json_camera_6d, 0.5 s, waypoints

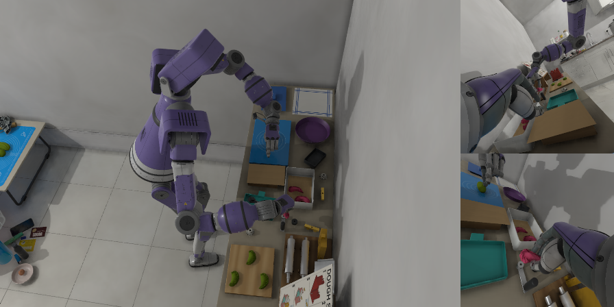R 223 237 1760, 13 50 85, 74 -62 25, 16, tips 15 32 124, 24 63 125, 6 62 125, -10 41 63. L 175 1 1922, -6 98 20, -2 -21 98, 4, tips 15 -33 124, 15 -61 126, 6 -44 75, -10 -40 66. Base. Camera 1631, -5 -63 -78
{"right": {"position": [0.223, 0.237, 1.760], "rotation": [-0.655, -0.603, 0.455, 0.744, -0.620, 0.250], "gripper": 0.016, "thumb": [0.015, 0.032, 0.124], "index": [0.024, 0.063, 0.125], "middle": [0.006, 0.062, 0.125], "ring": [-0.010, 0.041, 0.063]}, "left": {"position": [0.175, 0.001, 1.922], "rotation": [-0.998, -0.053, -0.033, -0.021, -0.205, 0.979], "gripper": 0.004, "thumb": [0.015, -0.033, 0.124], "index": [0.015, -0.061, 0.126], "middle": [0.006, -0.044, 0.075], "ring": [-0.010, -0.040, 0.066]}, "base": [0.000, 0.000, 0.000]}

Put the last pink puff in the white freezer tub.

{"right": {"position": [0.319, 0.101, 1.862], "rotation": [-0.967, -0.174, 0.186, 0.233, -0.900, 0.369], "gripper": 0.013, "thumb": [0.015, 0.033, 0.123], "index": [0.024, 0.062, 0.125], "middle": [0.006, 0.062, 0.125], "ring": [-0.010, 0.041, 0.064]}, "left": {"position": [0.175, 0.001, 1.922], "rotation": [-0.998, -0.054, -0.033, -0.021, -0.204, 0.979], "gripper": 0.005, "thumb": [0.014, -0.033, 0.124], "index": [0.015, -0.061, 0.125], "middle": [0.006, -0.044, 0.075], "ring": [-0.010, -0.040, 0.066]}, "base": [0.000, 0.000, 0.000]}
